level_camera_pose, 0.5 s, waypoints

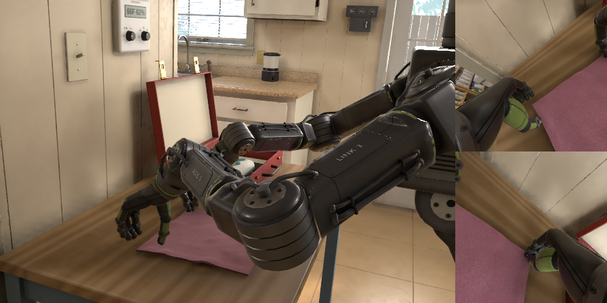R -73 444 1034, -3 100 2, -94 -4 35, 0, tips 14 47 123, 23 52 125, 4 51 125, -13 47 122, -27 49 109. L -147 421 826, -1 100 7, 90 4 -44, 46, tips 15 -16 124, 21 -77 125, 4 -77 125, -12 -78 121, -27 -79 109. Base. Camera 461, 1 27 96, 100 -4 0
R482611509497600502406496535000t500500500i500500500m500500500r500500500l500500500 L463605457499600507590504456046t500500500i500500500m500500500r500500500l500500500 B500500500

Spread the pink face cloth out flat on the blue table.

R482607508497600501406497533000t503512495i498492497m500497499r500501500l500501500 L465603455498600505588504453045l500501500
